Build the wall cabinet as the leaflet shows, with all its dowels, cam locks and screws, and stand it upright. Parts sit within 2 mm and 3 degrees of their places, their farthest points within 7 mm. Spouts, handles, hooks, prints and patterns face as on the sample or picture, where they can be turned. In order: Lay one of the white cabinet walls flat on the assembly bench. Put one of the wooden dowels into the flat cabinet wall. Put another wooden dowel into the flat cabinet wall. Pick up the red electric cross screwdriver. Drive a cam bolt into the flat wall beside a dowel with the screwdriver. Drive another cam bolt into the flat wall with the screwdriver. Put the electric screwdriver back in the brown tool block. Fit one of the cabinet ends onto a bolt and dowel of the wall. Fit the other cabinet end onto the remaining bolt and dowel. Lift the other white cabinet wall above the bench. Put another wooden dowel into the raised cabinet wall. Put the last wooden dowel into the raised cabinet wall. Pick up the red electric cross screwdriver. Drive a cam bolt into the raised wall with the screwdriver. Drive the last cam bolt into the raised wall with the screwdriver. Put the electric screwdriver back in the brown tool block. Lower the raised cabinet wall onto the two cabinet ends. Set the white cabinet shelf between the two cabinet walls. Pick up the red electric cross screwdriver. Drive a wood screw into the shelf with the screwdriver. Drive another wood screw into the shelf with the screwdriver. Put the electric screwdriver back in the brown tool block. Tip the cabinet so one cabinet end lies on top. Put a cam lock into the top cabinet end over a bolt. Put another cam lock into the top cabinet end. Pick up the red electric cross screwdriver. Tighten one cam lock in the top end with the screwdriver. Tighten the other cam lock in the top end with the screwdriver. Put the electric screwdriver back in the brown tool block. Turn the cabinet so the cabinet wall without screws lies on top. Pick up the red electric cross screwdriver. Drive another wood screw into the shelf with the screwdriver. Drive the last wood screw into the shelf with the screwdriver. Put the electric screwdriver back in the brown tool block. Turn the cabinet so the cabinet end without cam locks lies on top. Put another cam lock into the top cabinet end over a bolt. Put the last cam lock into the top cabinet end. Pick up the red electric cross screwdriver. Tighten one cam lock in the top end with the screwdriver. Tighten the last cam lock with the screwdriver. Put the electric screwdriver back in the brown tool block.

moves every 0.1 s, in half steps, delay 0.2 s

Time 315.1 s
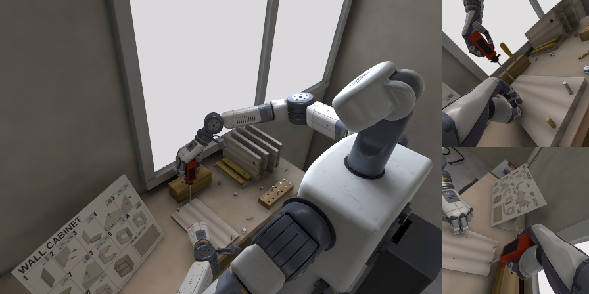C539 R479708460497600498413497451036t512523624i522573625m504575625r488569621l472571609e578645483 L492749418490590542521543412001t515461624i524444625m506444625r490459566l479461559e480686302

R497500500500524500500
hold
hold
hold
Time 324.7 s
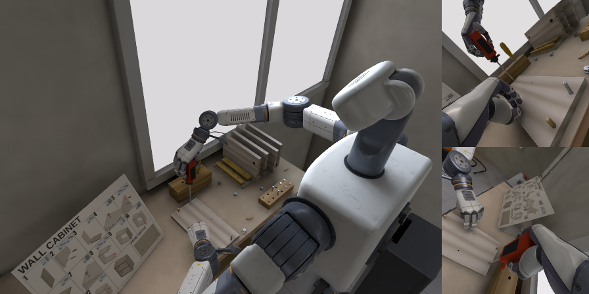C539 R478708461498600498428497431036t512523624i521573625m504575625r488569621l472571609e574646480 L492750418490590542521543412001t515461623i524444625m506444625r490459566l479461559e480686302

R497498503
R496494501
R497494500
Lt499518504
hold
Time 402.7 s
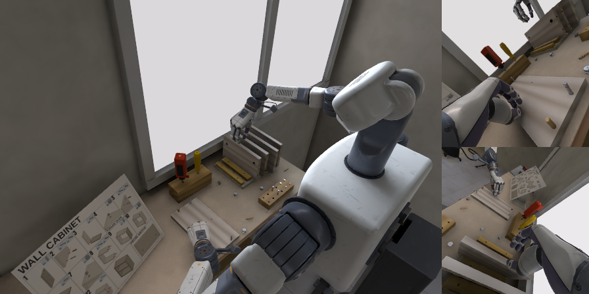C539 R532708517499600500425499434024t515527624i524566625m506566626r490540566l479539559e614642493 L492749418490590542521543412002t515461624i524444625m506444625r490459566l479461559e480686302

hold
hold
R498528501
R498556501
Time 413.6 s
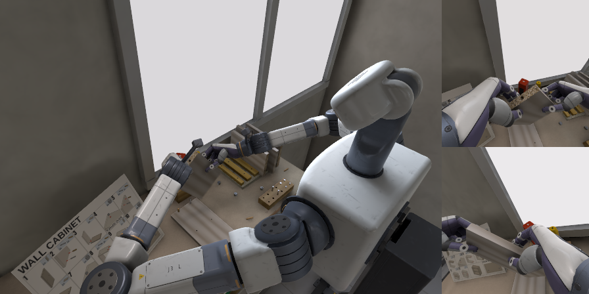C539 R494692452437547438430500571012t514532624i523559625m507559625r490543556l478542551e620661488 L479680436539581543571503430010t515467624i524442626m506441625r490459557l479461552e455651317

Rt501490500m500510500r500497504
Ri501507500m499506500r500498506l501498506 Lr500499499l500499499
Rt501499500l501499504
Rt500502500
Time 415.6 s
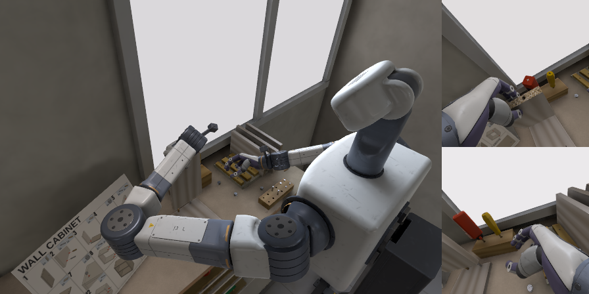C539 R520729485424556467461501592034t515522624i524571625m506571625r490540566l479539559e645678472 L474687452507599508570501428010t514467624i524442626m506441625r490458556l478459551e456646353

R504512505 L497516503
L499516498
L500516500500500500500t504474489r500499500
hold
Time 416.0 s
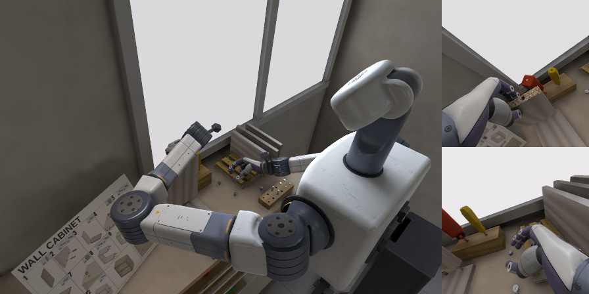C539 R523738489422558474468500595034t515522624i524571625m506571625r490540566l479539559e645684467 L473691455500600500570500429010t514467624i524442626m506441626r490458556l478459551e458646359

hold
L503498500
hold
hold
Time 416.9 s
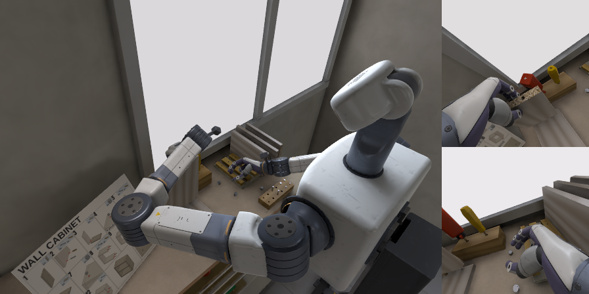C539 R523738489423558474468500595034t515522624i524571625m506571625r490540566l479539559e645684467 L473694455500600500570500429010t514467624i524442626m506441626r490457556l478459551e458648360

hold
L500498500503498500500
L501500502503494500500
L501502502504492499500
L503502503504494499500t505474489
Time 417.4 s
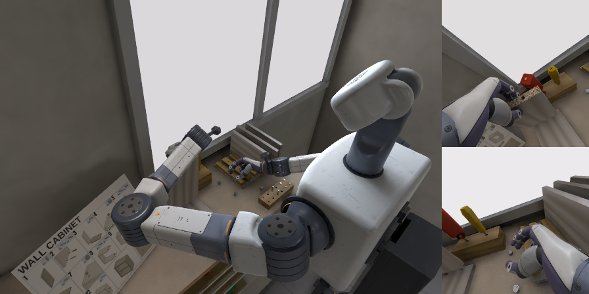C539 R523738489423558474468500595034t515522624i524571625m506571625r490540566l479539559e645684467 L473693455500600501571501429010t514467624i524442626m506441626r490457556l478459551e458648359

L501500502504496499500
hold
hold
L501496502501502502500
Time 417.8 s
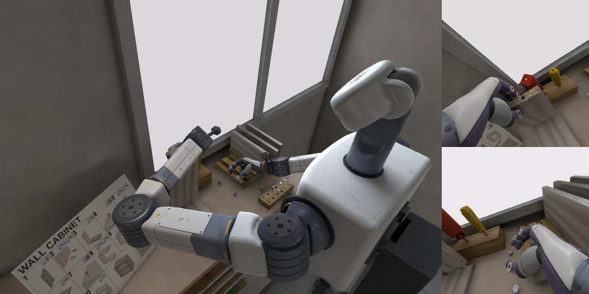C539 R523738489423558474468500595034t515522624i524571625m506571625r490540566l479539559e645684467 L473694456501600504573502432010t515467624i524442626m506441626r490457556l478459551e459649359

L504494502501504502500
L504496502e497492500
L502498499
L500502500
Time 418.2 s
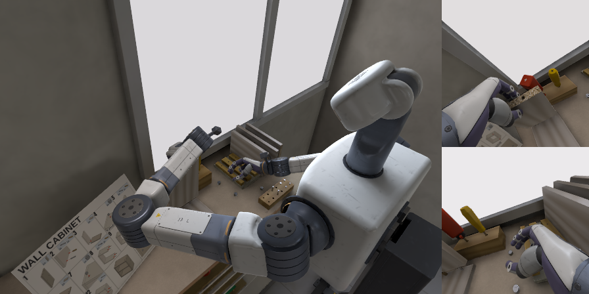C539 R523738489423558474468500595034t515522624i524571625m506571625r490540566l479539559e645684467 L473694456500600505572503431010t515467624i524442626m506441626r490457556l478459551e459649359

L502502499
L502502499
L502502499
L500502500
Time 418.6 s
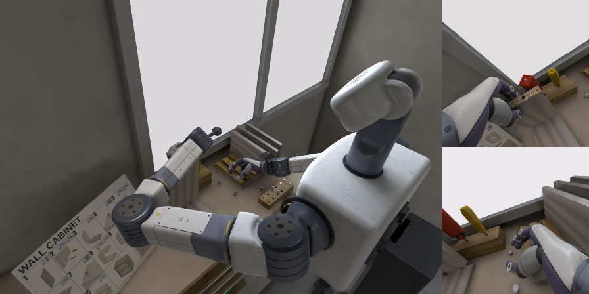C539 R523738489423558474468500595034t515522624i524571625m506571625r490540566l479539559e645684467 L474694456500600505572503431010t515467624i524442626m506441626r490457556l478459551e458648359

L500502500
L500502500
L502504499
Lt505474490i496515494
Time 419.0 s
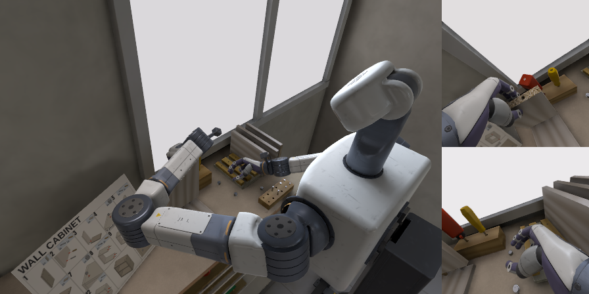C539 R523738489423558474468500595034t515522624i524571625m506571625r490540566l479539559e645684467 L473695456500600505572503431010t515467624i524442626m506441626r490457556l478459551e458649359

hold
hold
L500498500
L497500500502504499500
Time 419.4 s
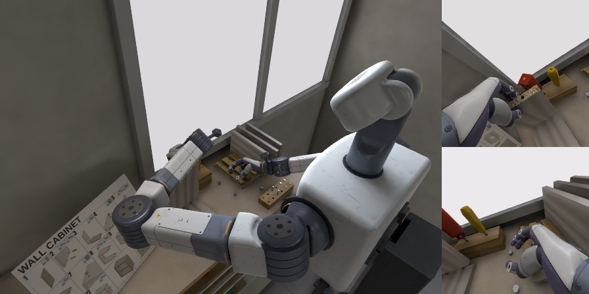C539 R523738489423558474468500595034t515522624i524571625m506571625r490540566l479539559e645684467 L474696456500600505572503431010t515467624i523442626m506442625r490457556l478459551e458649359

L496502498502508499500
L496502498
L499500498500504500500
L500500500
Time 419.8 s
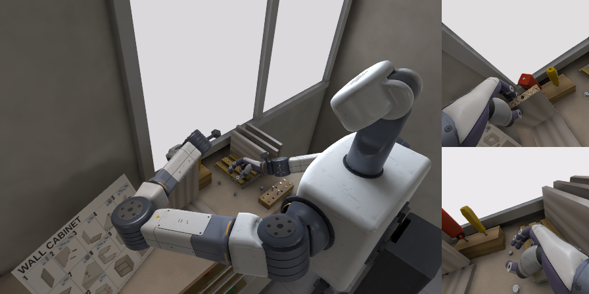C539 R523738489423558474468500595034t515522624i524571625m506571625r490540566l479539559e645684467 L473696456501600505570503429010t515467624i523442626m506442625r490457556l478459551e458650358

L500502500
L500504500
hold
L500504500
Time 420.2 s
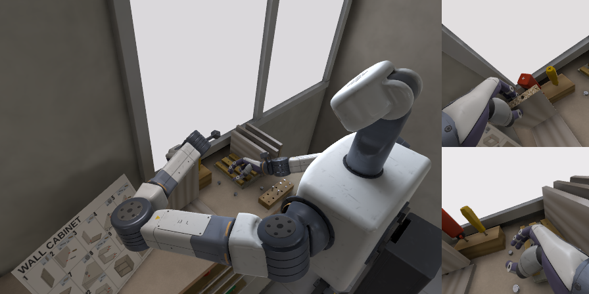C539 R523738489423558474468500595034t515522624i524571625m506571625r490540566l479539559e645684467 L473697456501600505569503428010t515467624i523442626m506442625r490457556l478459551e458650358

L500506500
L499508498
L499510498
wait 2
L499506498t503474489i498514494
L499502498
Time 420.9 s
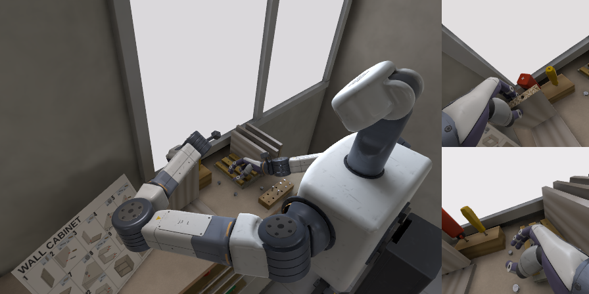C539 R524738489422558474468500595034t515522624i524571625m506571625r490540566l479539559e645684467 L473697456501600506569504428010t515467624i523442626m506442625r490457556l478459551e458650358

L499498498
L499494498
L499494498
hold
hold
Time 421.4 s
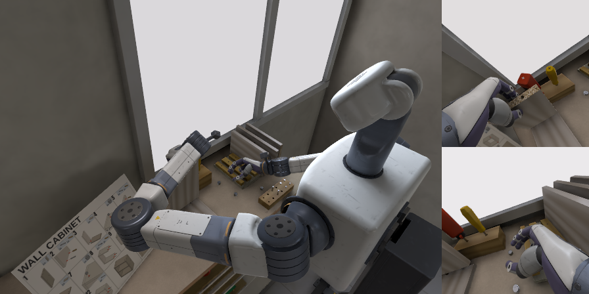C539 R523738489423558474468500595034t515522624i524571625m506571625r490540566l479539559e645684467 L473697456501600505569503428010t515467624i523441625m506442625r490457556l478459551e458650358

hold
hold
L500496500
L500494500
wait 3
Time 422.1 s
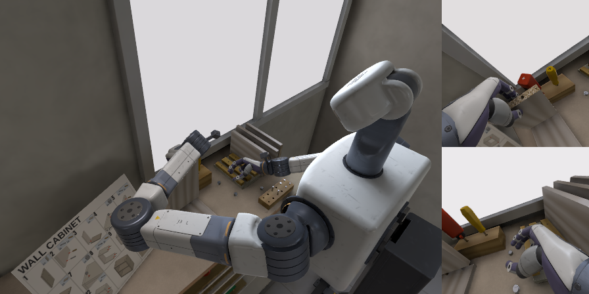C539 R523738489423558474468500595034t515522624i524571625m506571625r490540566l479539559e645684467 L473696456501600505569503428010t515467624i523441625m506442626r490457556l478459551e458650357

L500498500500502500500
L501498502500504500500
L500498500500504500500
L502500499
hold
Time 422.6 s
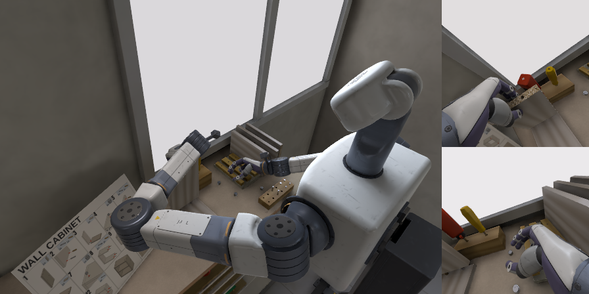C539 R523738489423558474468500595034t515522624i524571625m506571625r490540566l479539559e645684467 L473696456501600505568503427010t515467624i523441625m506442626r490457556l478459551e458650357

L502502499
L500502500
L500504500t502474490i498514495m500512494
L500504500
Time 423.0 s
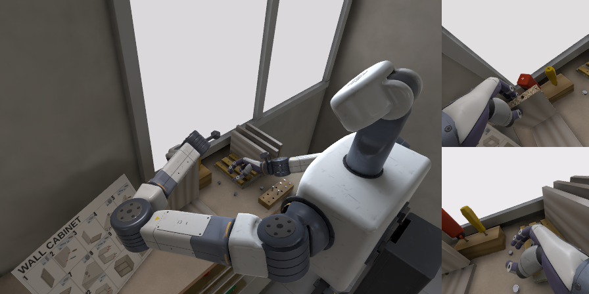C539 R523738489423558474468500595034t515522624i524571625m506571625r490540566l479539559e645684467 L473697456501600505568503426010t515467624i523441625m506442626r490457556l478459551e458650357

L502506499
L502504499
L502504499
L500504500
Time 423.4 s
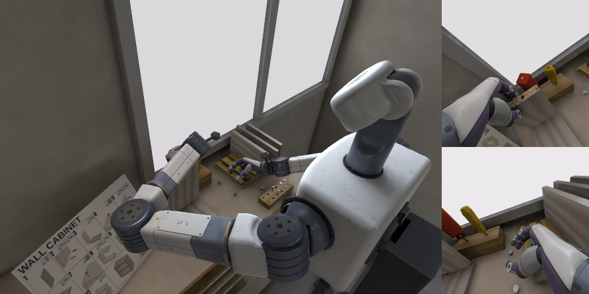C539 R523738489423558474468500595034t515522624i524571625m506571625r490540566l479539559e645684467 L473698456501600506568503426010t515467624i523442626m507442625r490457556l478459551e458650357

hold
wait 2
L500506500t505463482i497520492m498517491
L500510500t506458476i497523489m498520488
L500512500t506456476i497524489m498521488
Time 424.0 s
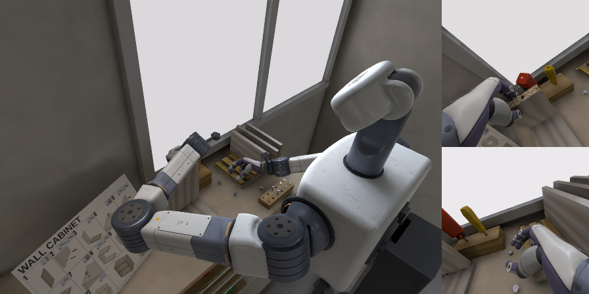C539 R523738489423558474468500595034t515522624i524571625m506571625r490540566l479539559e645684467 L473698456501600505568503427010t515467624i523442626m507442625r490457556l478459551e458651357

L499514498m499522487
L499516498t507457476
L499518498
L499520498
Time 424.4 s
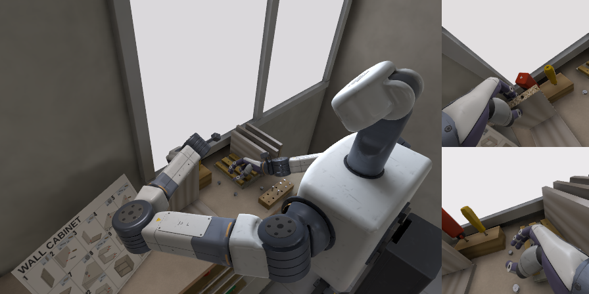C539 R524738489422558474468500595034t515522624i524571625m506571625r490540566l479539559e645684467 L473699456501600506568504426009t514466624i522442626m507442625r490457556l478459551e458651357

L500524500e500502500
L500526500
L499526498
L499528498
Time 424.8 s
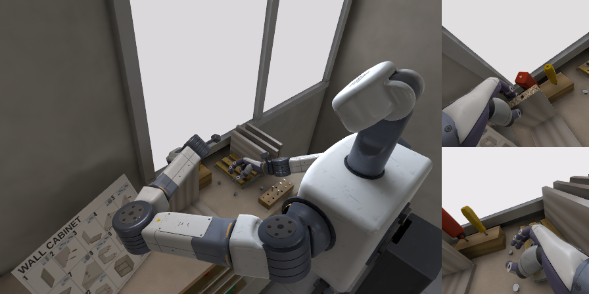C539 R524738489422558474468500595034t515522624i524571625m506571625r490540566l479539559e645684467 L473700456501600506568504427009t514466624i522442626m507442625r490457556l478459551e458652357

L500532500
L498534501
L500536500
L499538498
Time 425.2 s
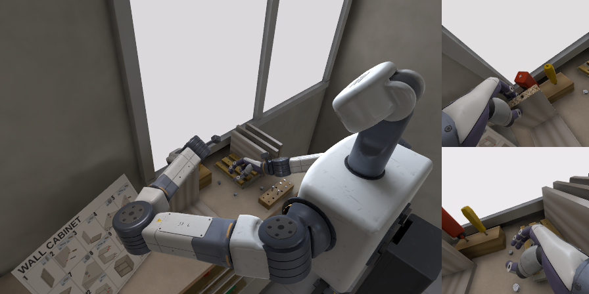C539 R524737489422558474468500595034t515522624i524571625m506571625r490540566l479539559e645684467 L473701456501600507568505427009t514466624i522442626m507442625r490457556l478459551e458652357

L499540498
hold
hold
hold
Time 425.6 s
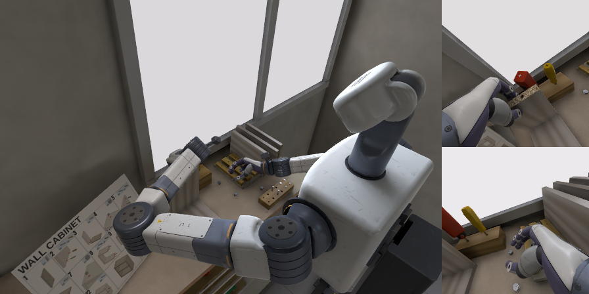C539 R524737489422558474468500595034t515522624i524571625m506571625r490540566l479539559e645684467 L473702456500600507568505427009t514466624i522442626m507442625r490457556l478459551e459652357

R497470505t500505500i500496500m500495500 L499528498497500500500t503476491i499513495m499511495
R498434510 L499518498t500501500i500501500m500501500
R499400511t500503500i500499500m500499500e520430546 L500512500499500498500t500502500i500498500m500498500
R501388510t501510498i499496499m500495498r500500499l500500499e518422547 L501504502t500504500i499496500m500496500
R502378509t500501500i500499500m500499500r500500501l500500501e519418544 L501496502t500508500i500490500m500490500r500501502l500501501
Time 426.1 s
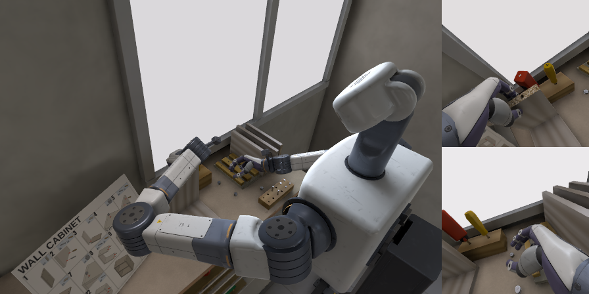C539 R524731489422557474468500595027t515526624i524568625m506568626r490540566l479539559e647680470 L473702456500600507568505427011t515467624i523441626m507441625r490457556l478459551e458652357

R507378505t500499500l500500501e517424536 L502486499501500502500t501513500i500487500m499487500r500500504l501502505
R507378505m500502501r500500501e517426530 L502464496t501509500i501491500m499491500r500501505l500501504
R505376506e516428526 L499440496t500504500r500503505l500501503
R503378510503496500500e514426523 L497434497t500499500r500503504l500500502
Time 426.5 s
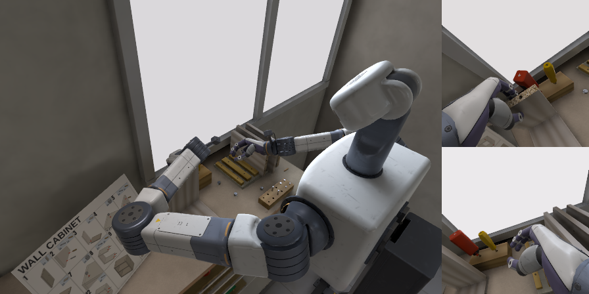C539 R524709491422558474469500595022t515529624i523567625m506566625r490540566l479539560e650665478 L473702456501600507568504427029t515476624i522431626m507432625r490457558l478460552e458652357

R504384515504490499500 L499448496r500502503
R505406519510478497500 L502470499r500500502l501500502
R508432522517470496500 L502488499r500500502
R509464524522464495500 Ll500500502
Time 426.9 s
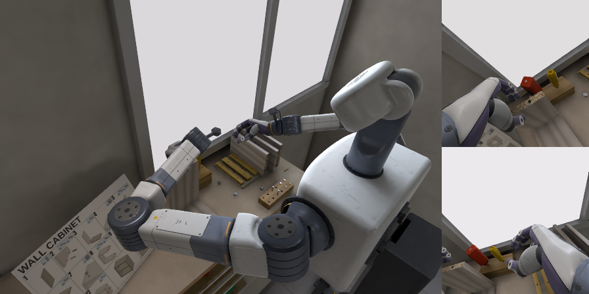C539 R525685493423558473466498594025t515527624i524567625m506567625r490540567l479539560e653651483 L473691455500600507568505427036t515479624i523428626m506428625r490460564l478461556e457647356

R509486524522464495500 Ll500500502
R509496524520464496500 Lr500499501
R508498522519466495500
R508498522520466493500 Ll500500501
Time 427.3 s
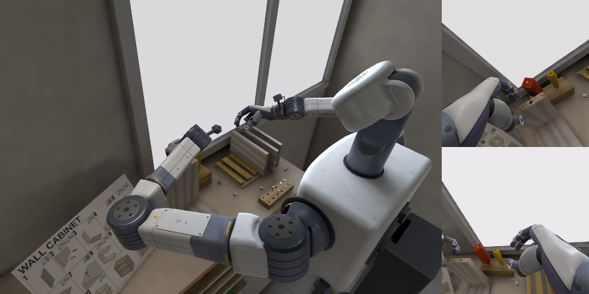C539 R527676497432565465446489583025t515527624i524567625m506567625r490540567l479539560e655641484 L473689455500600507568505427036t515479624i523428626m506428625r490460565l478461558e457646356

R507500518522466495500
R507500518522466495500
R505498519522464495500
R507498520522462495500
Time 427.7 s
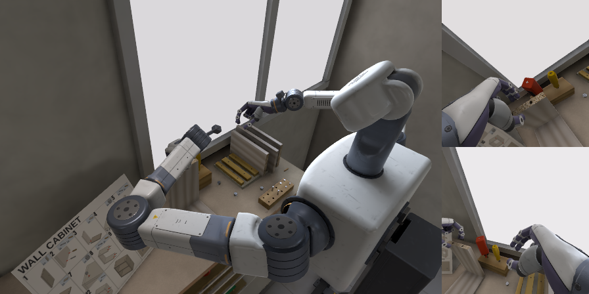C539 R529676501444572460428481567025t515527624i524567625m506567625r490540567l479539560e654637485 L473689455500600507568505427036t515479624i523428626m506428625r490460566l478461560e457646356

R508498519522462495500
R507498518522464495500
R508498519522464495500
R507498518522464495500
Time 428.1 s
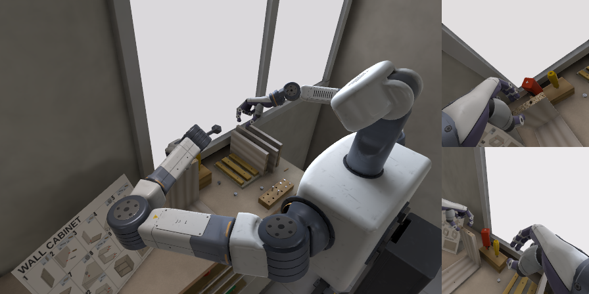C539 R531676505456580459414475544025t515527624i524567625m506567625r490540567l479539560e650640487 L473689455500600507568505427036t515479624i523428626m506428625r490460566l478461560e457646356

R508500519522464495500
R507498520523464494500
R508498519523464494500
R508498519522464495500
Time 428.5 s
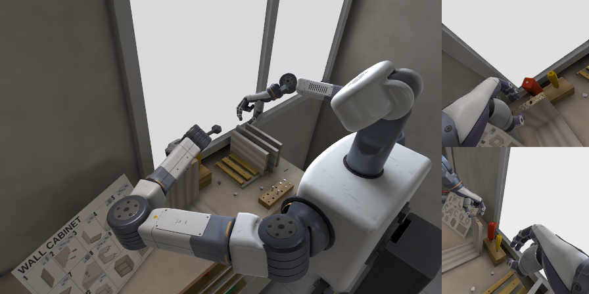C539 R533676509469587462405474518025t515527624i524567625m506567625r490540567l479539560e644641489 L473689455500600507568505427036t515479624i523428626m506428625r490460566l478461560e457646356

R507500518520464493500
R507500518520464493500e458490512
R507498518520464493500e461488509
R510498518523464494500e465486508
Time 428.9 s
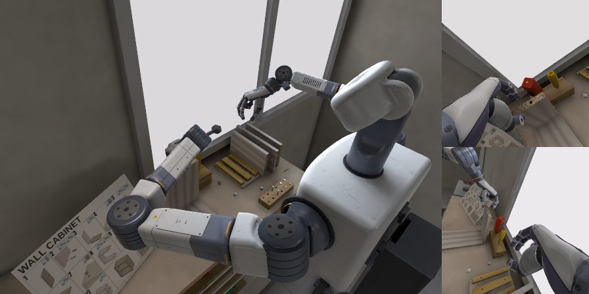C539 R535676513481593470403477490025t515527624i524567625m506567625r490540567l479539560e637642491 L473689455500600507568505427036t515479624i523428626m506428625r490460566l478461560e457646356

R508498516523464494500
R510498518522464495500
R508500516520464493500
R508510519520464493500
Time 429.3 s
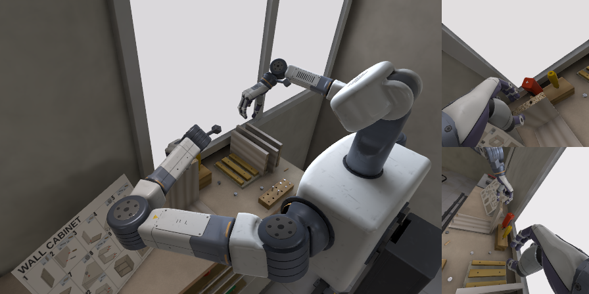C539 R537675517491598481408484464025t515527624i524567625m506567625r490540567l479539560e630639493 L473689455500600507568505427036t515479624i523428626m506428625r490460566l478461560e457647356

R509526521520466493500
R512558521519470495500
R512590521515478496500
R511614519509488498500e482536497
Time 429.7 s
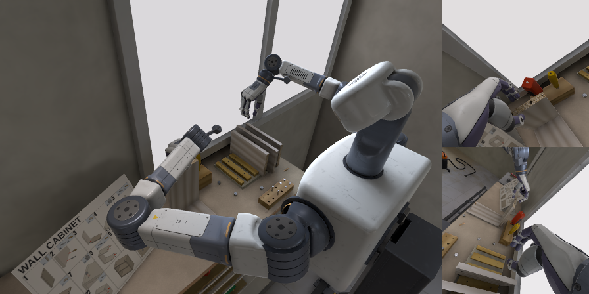C539 R539677521498600493419494441025t515527624i524567625m506567625r490540567l479539560e622638493 L473689455500600507568505427036t515479624i523428626m506428625r490460566l478461560e457647356

R508620516e485538494
R507602512
R505576509
R501542504
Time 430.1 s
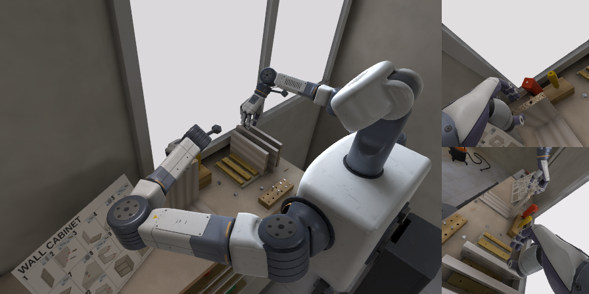C539 R542697525500600500426500433025t515527624i524567625m506567625r490540567l479539560e619644493 L473689455500600507568505427036t515479624i523428626m506428625r490460566l478461560e457646356

R501518502
hold
R500500500
hold
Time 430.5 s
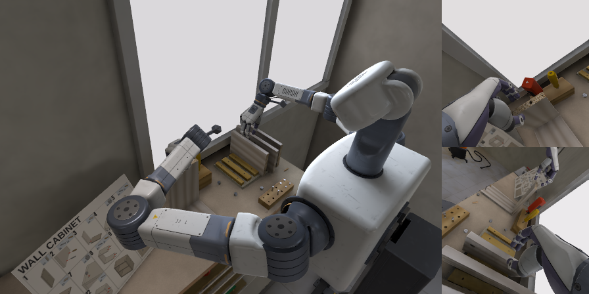C539 R542708526500600500426500433025t515527624i524567625m506567625r490540567l479539560e617649492 L473689455500600507568505427036t515479624i523428626m506428625r490460566l478461560e457647356

hold
hold
L498502501
R498500501 L498504501
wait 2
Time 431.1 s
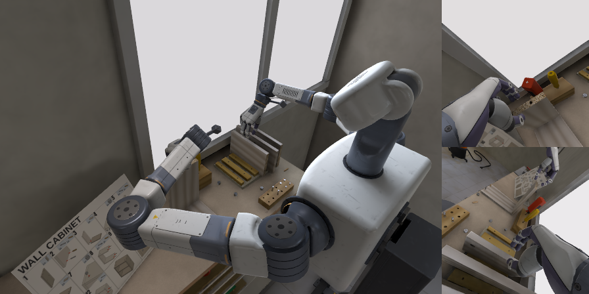C539 R542708526500600500426500433025t515527624i524567625m506567625r490540567l479539560e617649492 L473689455500600507568505427036t515479624i523428626m506428625r490460566l478461560e457647356

hold
R500526497
R500554497
R502570499
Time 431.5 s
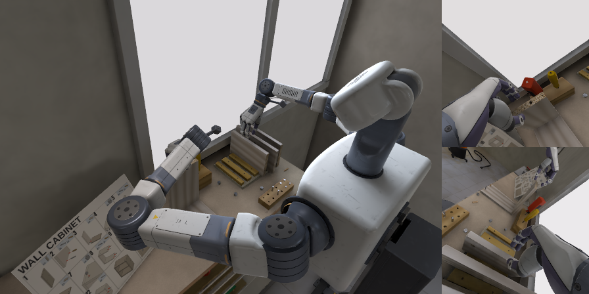C539 R542708526500600500426500433025t515527624i524567625m506567625r490540567l479539560e616649492 L473690455500600507568505427036t515479624i523428626m506428625r490460566l478461560e457647356

R501564502
R500550500
R500534500
R500522500
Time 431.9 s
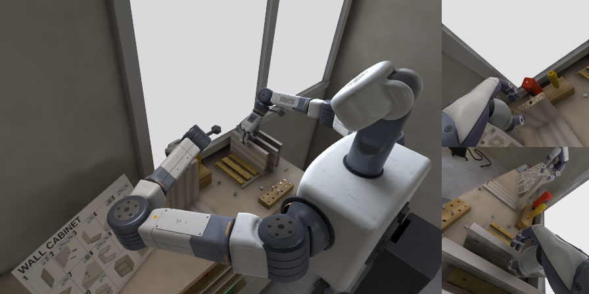C539 R542721526500600500426500433025t515527624i524567625m506567625r490540567l479539560e614654490 L473690455500600507568505427036t515479624i523428626m506428625r490460566l478461560e457647356

R502516499
hold
R501504502
hold
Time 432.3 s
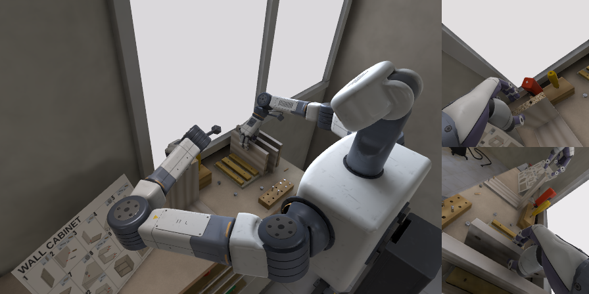C539 R542725526500600500426500433025t515527624i524567625m506567625r490540567l479539560e612656489 L473690455500600507568505427036t515479624i523428626m506428625r490460566l478461560e457647356

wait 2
Rt500505500i500496500m500495500
hold
Ri500496500m500494500
Rt500504500i500495500m500494500
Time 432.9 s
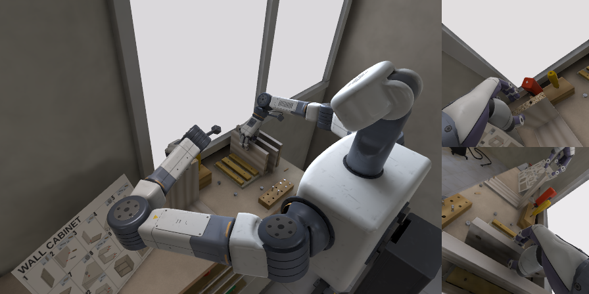C539 R542725526500600500426500433023t515528624i524566625m506566626r490540567l479539560e612657489 L473690455500600507568505427036t515479624i523428626m506428625r490460566l478461560e457647356

Rm500494499
Rt500499500i500495500m500500499
R500500500i500497500
Rt501511497i499497499m499494498r500500498l500500499
